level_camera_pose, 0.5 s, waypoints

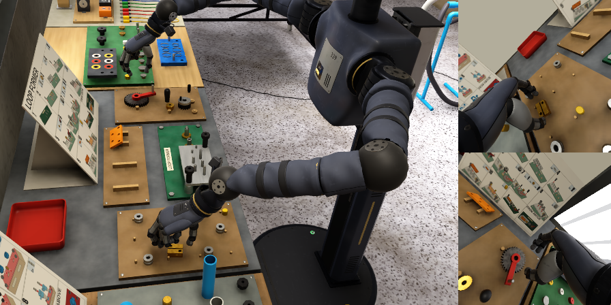R -247 778 1456, 0 100 0, -93 0 -37, 42, tips 15 18 124, 24 75 125, 6 75 125, -10 40 66, -21 39 60. L -60 847 767, 0 100 0, 100 0 4, 51, tips 15 -14 125, 24 -79 126, 6 -79 125, -10 -40 66, -21 -39 60. Base. Camera 890, 5 60 80, 100 -8 0
R438695614500600500407500463042t500500500i500500500m500500500r500500500l500500500 L485712442500600500600500504051t500500500i500500500m500500500r500500500l500500500 B500500500

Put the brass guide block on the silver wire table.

R438695614500600500407500463041r500500499 L485718442501600500600499505051r500500499
